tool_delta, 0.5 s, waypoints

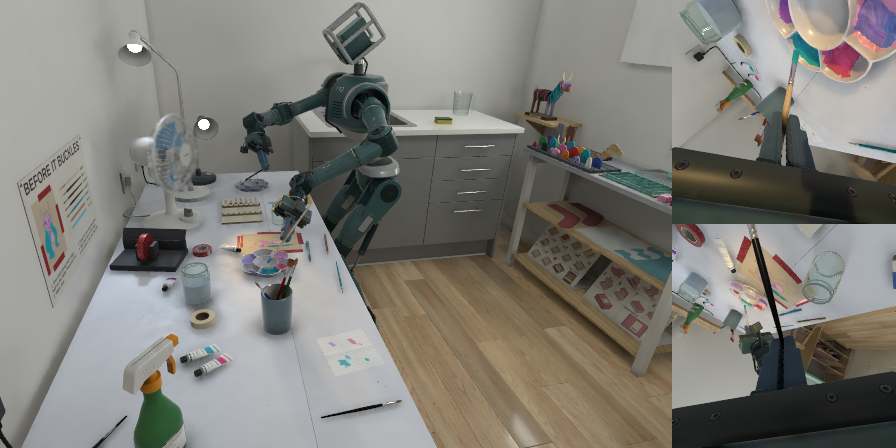R -245 480 1541, 32 63 -71, 48 53 69, 3. L -130 574 1153, -15 47 -87, 80 58 18, 7. Base. Camera 685, 1 42 91, 100 -3 0

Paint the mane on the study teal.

R500500500500500500497 L553534399500500500493 B500500500
